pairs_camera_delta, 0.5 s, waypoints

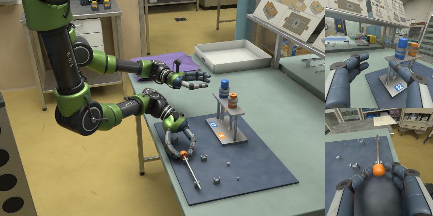R 70 154 1135, 23 85 -48, -97 15 -20, 21, tips 0 -21 146, 12 18 147, -12 18 147. L 170 -104 1332, 96 11 -25, -27 49 -83, 45, tips 0 31 145, 12 -30 146, -12 -30 146. Base. Camera 735, -2 -87 -50

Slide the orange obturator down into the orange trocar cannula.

R: position x=-1 y=-22 z=-12 rotation rx=-0.2 ry=+0.1 rz=+0.9 grip=-18 thumb thumb_x=+0 thumb_y=+22 thumb_z=-11 index index_x=+0 index_y=-17 index_z=-8 middle middle_x=+0 middle_y=-18 middle_z=-8 | L: position x=+0 y=+0 z=+0 grip=+1 thumb thumb_x=+0 thumb_y=+0 thumb_z=+0 index index_x=+0 index_y=+0 index_z=+0 middle middle_x=+0 middle_y=-1 middle_z=+0 | base forward=+0 left=+0 turn_left=+0.0
